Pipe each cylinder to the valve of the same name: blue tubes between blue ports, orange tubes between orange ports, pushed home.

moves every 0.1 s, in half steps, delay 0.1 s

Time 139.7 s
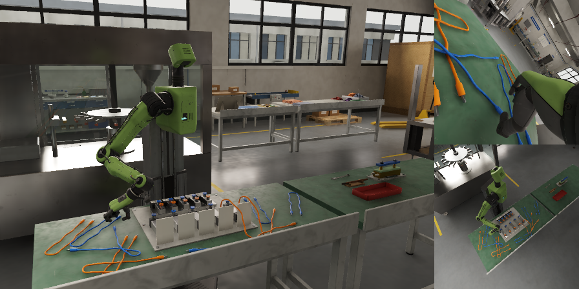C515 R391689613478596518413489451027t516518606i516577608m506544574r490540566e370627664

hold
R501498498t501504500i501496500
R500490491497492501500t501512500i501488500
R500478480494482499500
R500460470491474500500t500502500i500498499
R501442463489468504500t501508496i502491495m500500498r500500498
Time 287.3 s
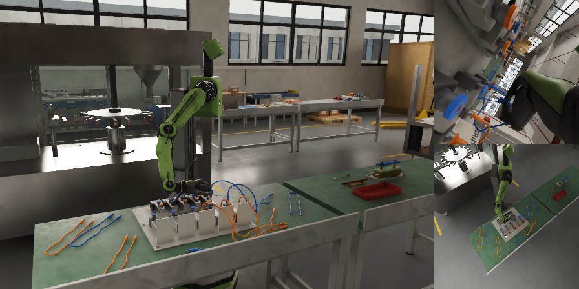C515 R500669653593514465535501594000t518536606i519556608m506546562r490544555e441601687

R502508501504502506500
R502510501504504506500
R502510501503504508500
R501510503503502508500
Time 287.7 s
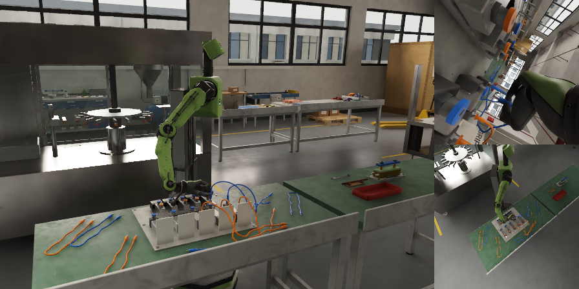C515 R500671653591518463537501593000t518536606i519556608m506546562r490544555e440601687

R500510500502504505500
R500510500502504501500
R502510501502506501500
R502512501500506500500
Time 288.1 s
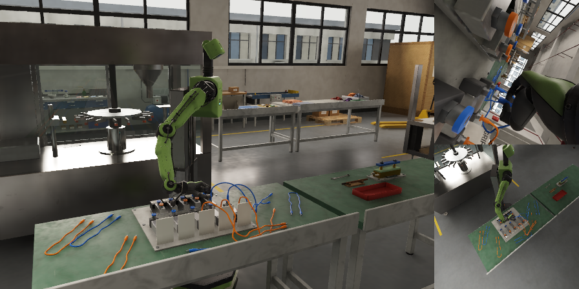C515 R500674653590522461540501592000t518536606i519556608m506546562r490544555e439601688

R499510502500506500500
R497510501500504500500
R497510501500504500500
R497512501500506500500t502513493i503485488m500499501
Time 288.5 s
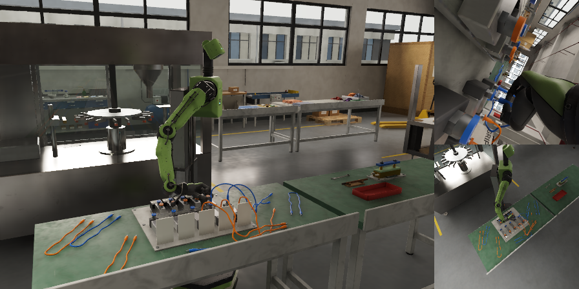C515 R500676653588522458543501590000t518536606i519556608m506546562r490544555e440603690

R498514499500506500500t503518490i504481484
Rt504520488i505479482
Rt505523486i506477480
R498504499t505526483i506476477
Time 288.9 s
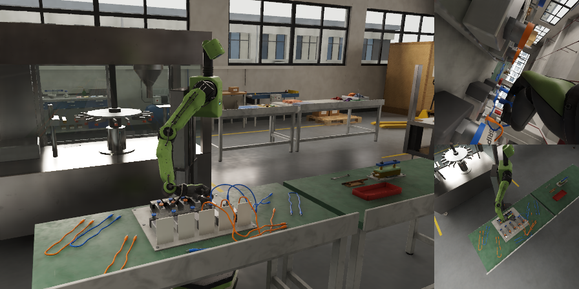C515 R500678653587521455546501589000t517536606i519556608m506545563r490544555e440605691

Rt505527482i507475476
hold
hold
R498506499
R496510498499504502500
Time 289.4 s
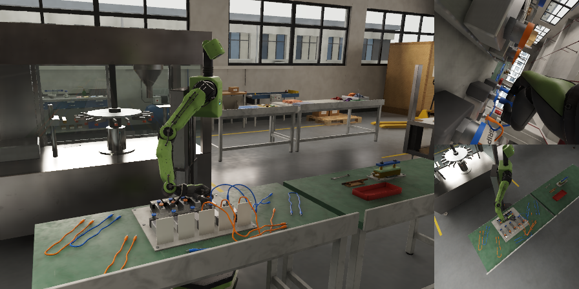C515 R500678653587522455546501589000t517536606i519556608m506545563r490544555e440605691

R495512498
R495510498502504501500
R495510498
Rt506526480i507474478
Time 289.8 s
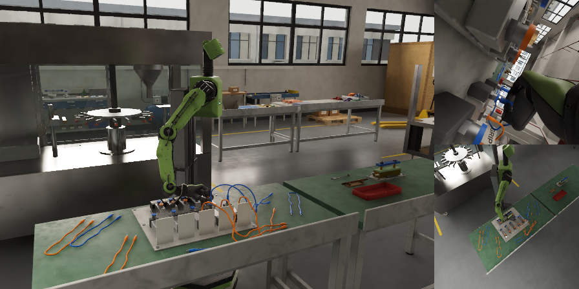C515 R500678653586522454547501588000t515537606i518557608m506545563r490544555e441606691

hold
hold
hold
hold
R496504498501502498500
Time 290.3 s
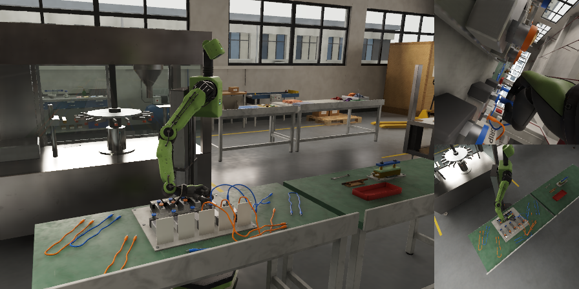C515 R500679653586522454547501588000t515538605i518557608m506545563r490544555e441606691

R496500498502500496500
R498498499
R499498502501498498500
R499496502
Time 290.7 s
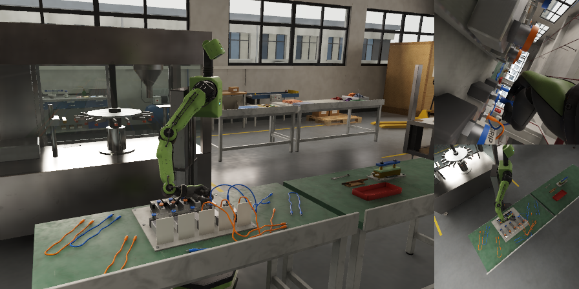C515 R500678653587521454547499588000t516538606i518557608m506545563r490544555e441606692

hold
Rt505524481i506475479
Rt504520485i505477483m500501499
Rt503516489i504481487m500501498r500501498
Rt503512491i503485490r500501499
Rt502511492i502486491
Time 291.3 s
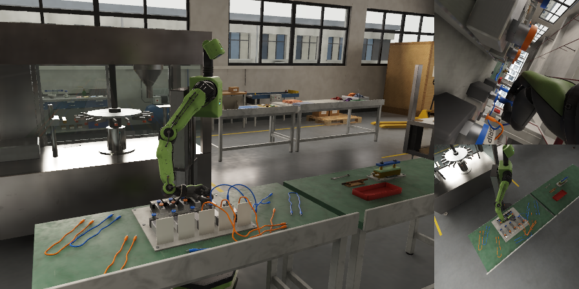C515 R500678653587521455546499589000t516537606i519557608m506546562r490544555e441606692

Rm500500501r500500501
Rt502514492i502485491r500499501
R498502499499500502500t503516490i502482488
Rt503519487i502480485m500499501
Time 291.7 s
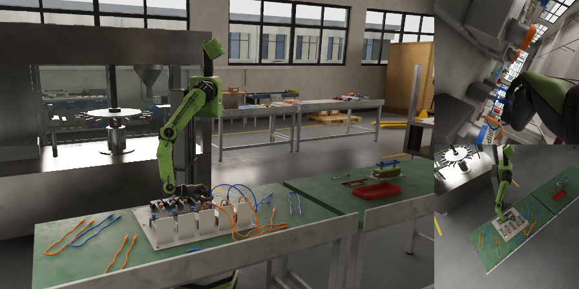C515 R500678653587521455546499589000t516537605i520557608m506546562r490544555e441606692

R498500499t504522485i504478483
Rt505524483i506476481
Rt504520487i504480486
Rt501507496i501492496
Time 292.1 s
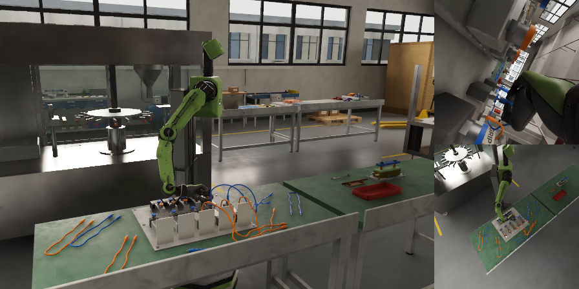C515 R500678653587521455546499589000t516537606i519556608m506545563r490543555e441606691

Rt500499500i500501500
Rt500498500i500502500
Rt500496501i500503500
Rt500496500i500504499
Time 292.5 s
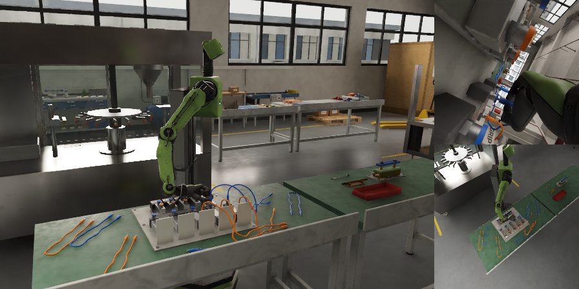C515 R500678653587521455546499589002t516535606i518559609m506545563r490543555e441606691

Rt501496500i500505499m500499505r500498504
Rt501498500m500498507r500497506
Rt501500500i499501500m500499508r500497507
R500496500501498503500m500500506r500499506
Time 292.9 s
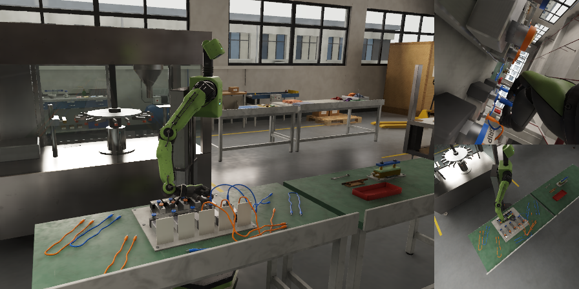C515 R500678653587521455546499589008t517530606i518563608m506543567r490541559e441606691

R500492500502494505500m500501504r500500504
R500490500501494507500m500500502r500501503
R503490499501494507500m500500502
R502490501503494508500r500500501
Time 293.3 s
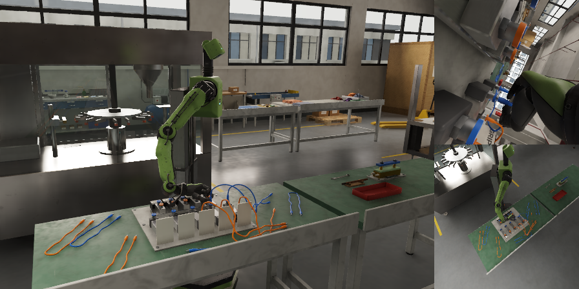C515 R500677653587524458544500590007t517531606i518563608m506543573r490540565e440603690

R500490500503494508500
R500494500502496505500
hold
hold
